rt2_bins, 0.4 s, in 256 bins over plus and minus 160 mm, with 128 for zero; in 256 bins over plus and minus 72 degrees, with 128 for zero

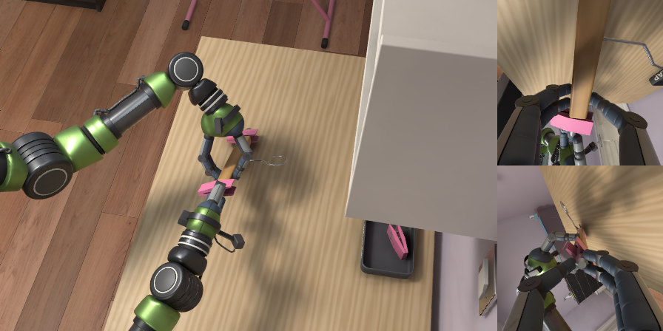R 610 -27 167, 70 54 -47, -51 -8 -86, 8, tips 0 -13 144, 12 12 146, -12 12 146. L 674 23 129, -33 -48 -81, 68 -72 15, 22, tips 0 20 145, 12 -18 146, -12 -19 146. Base. Camera 206 -619 1308, 36 44 -82, 76 -65 -1

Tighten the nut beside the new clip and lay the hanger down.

0 127 129 128 96 110 150 221 128 120 129 128 136 129 128 136 129 128 128 128 128 128 128 240 128 128 128 128 128 128 128 128 128 128 128 128
